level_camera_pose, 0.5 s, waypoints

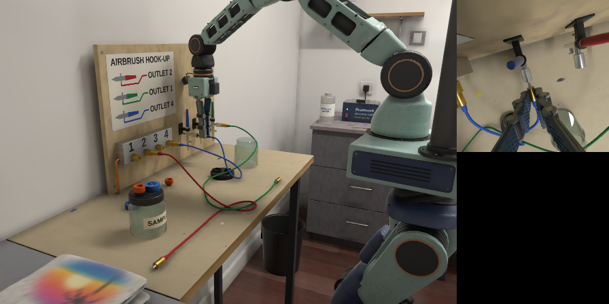R -81 292 1223, 0 100 0, 45 0 89, 12. Base. Camera 407, 0 29 96, 100 0 0
R480573556500600500545500589012 B500500500

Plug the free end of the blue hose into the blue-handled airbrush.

R476573558500600500545500589000
